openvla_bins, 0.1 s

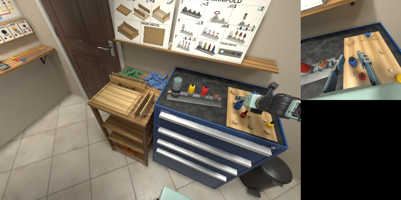R 515 -4 721, 23 -10 97, 95 22 -21, 49. Base. Camera 606, 0 -69 -72

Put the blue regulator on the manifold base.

128 134 134 128 128 128 91 128 128 128
